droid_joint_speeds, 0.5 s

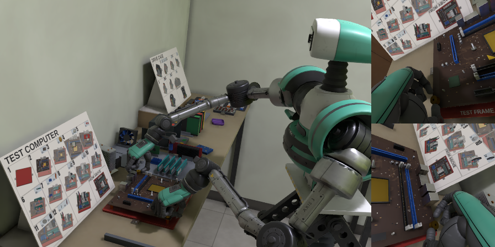R joints 70 50 -88 74 93 -33 -20, 586 -242 850, 2 2 -100, 80 60 3, 11, tips 17 28 107, 18 65 107, 6 43 74, -10 40 66, -22 39 60. L joints 32 22 -58 106 1 -85 65, 455 26 851, 3 0 -100, -99 -10 -3, 11, tips 18 -28 107, 18 -65 107, 6 -43 74, -10 -40 66, -21 -39 60. Torso joints 318. Base. Camera 435 1057 1565, -1 -94 -35, -99 -3 10

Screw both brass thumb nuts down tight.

[-0.01, 0.02, 0.01, 0.01, 0.01, 0.00, -0.02, 0.89, 0.000, 0.000, -0.001, 0.000, 0.000, 0.000, 0.000, 0.000, 0.000, 0.000, 0.000, 0.000, 0.000, 0.000, 0.000, -0.01, -0.01, -0.01, 0.02, -0.02, -0.02, 0.01, 0.90, 0.000, -0.001, 0.001, 0.000, 0.000, 0.000, 0.000, 0.000, 0.000, 0.000, 0.000, 0.000, 0.000, 0.000, 0.000, 0.000, 0.001, 0.001, 0.000]
